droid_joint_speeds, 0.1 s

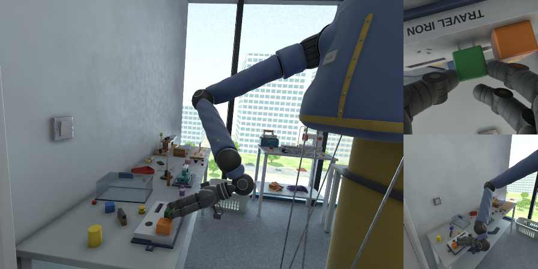R joints 64 23 -122 108 -30 -100 84, 675 -71 88, 87 -21 -45, 35 89 27, 22, tips 0 -24 176, 15 26 178, -15 14 175. Torso joints 938. Base. Camera 700 582 464, -16 -98 -15, -99 15 7

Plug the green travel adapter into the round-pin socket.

[0.03, 0.01, -0.03, 0.02, 0.00, 0.01, 0.02, 0.95, 0.000, -0.054, 0.015, 0.000, 0.066, 0.019, 0.000, 0.018, 0.003, 0.000, 0.000, 0.000, 0.00]
